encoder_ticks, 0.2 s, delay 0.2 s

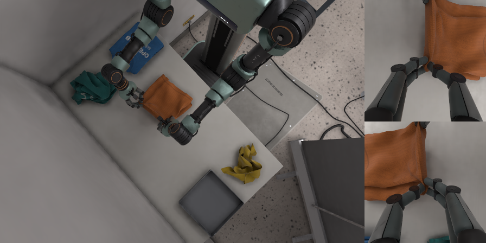R joints 14 -7 73 24 -84 -2, 499 -68 84, 4 50 -86, 100 0 5, 0, tips 0 -7 144, 12 6 147, -12 7 146. L joints 14 -6 74 21 -85 -1, 499 87 85, 4 -45 -89, -100 0 -4, 0, tips 0 11 145, 12 -3 146, -12 -4 147. Torso joints 888. Base. Camera 534 230 1322, -8 -7 -99, -65 76 0
2206,1973,2875,2321,1094,2029,0,0,-7,144,12,6,147,-12,7,146,2203,1981,2895,2290,1077,2042,0,0,11,145,12,-3,146,-12,-4,147,888,0,0,2048

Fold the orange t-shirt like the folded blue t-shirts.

2291,1967,2697,2281,1215,1999,0,0,19,128,12,-19,133,-12,-15,134,2286,1969,2719,2234,1198,2017,0,0,-17,129,12,19,134,-12,19,134,888,0,0,2048
